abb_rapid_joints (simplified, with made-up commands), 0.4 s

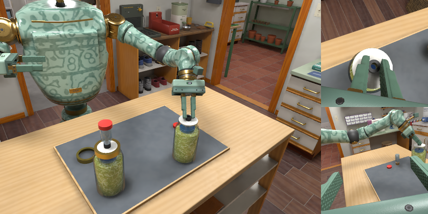R joints 30 32 0 126 -96 85 -63, 399 -122 1179, 11 99 -7, 99 -10 10, 110. L joints 72 36 -41 67 -143 82 -30, 710 305 1051, 61 -25 -75, -38 -93 0, 18. Torso joints 336. Base. Camera 1274 -95 1482, -77 39 -51, 43 90 4
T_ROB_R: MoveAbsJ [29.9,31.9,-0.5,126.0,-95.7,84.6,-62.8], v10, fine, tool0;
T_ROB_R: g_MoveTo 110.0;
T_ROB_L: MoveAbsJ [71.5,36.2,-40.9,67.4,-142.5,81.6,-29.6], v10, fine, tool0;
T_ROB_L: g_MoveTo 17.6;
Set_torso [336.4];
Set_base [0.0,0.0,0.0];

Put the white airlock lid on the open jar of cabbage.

T_ROB_L: MoveAbsJ [71.5,36.1,-40.9,67.4,-142.6,81.6,-29.4], v10, fine, tool0;
T_ROB_L: g_MoveTo 31.6;
Set_base [-0.1,-0.2,0.0];
